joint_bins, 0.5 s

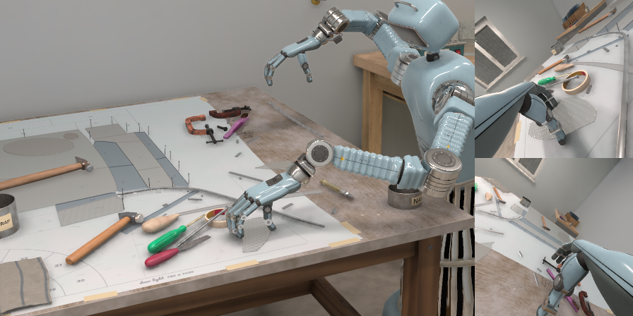R joints 114 114 -70 134 -94 68 -127, 499 -270 212, 0 0 -100, 100 0 0, 108, tips 16 23 126, 25 155 127, 7 155 127, -11 156 122, -28 156 103. L joints 48 69 -15 84 55 -59 22, 705 413 16, 0 0 -100, -99 -10 0, 70, tips 16 -47 128, 25 -134 127, 6 -133 127, -11 -131 123, -28 -134 106. Torso joints 216. Camera 863 1935 762, -7 -94 -34, -99 10 -5

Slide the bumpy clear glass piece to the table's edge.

128 128 128 128 128 128 128 255 128 128 128 128 128 128 128 128 128 128 128 128 128 128 128 118 136 136 123 106 120 164 127 128 127 128 128 130 128 128 130 128 128 132 128 128 132 128 128
